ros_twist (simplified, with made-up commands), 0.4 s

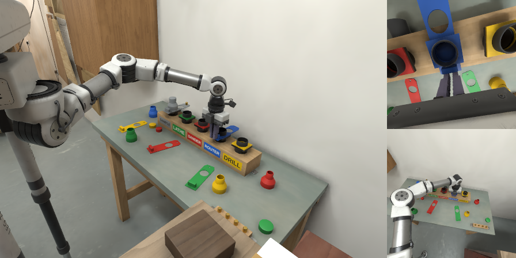R 819 129 112, 0 0 -100, 40 -92 0, 7. Base. Camera 416 -662 640, 32 81 -49, 94 -35 3

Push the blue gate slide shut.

twist: {linear: {x: -0.008, y: -0.005, z: 0.022}, angular: {x: 0.00, y: 0.00, z: 0.00}}
gripper: {position: 0.009}
cmd_vel: {linear: {x: 0.000, y: 0.000}, angular: {z: 0.000}}
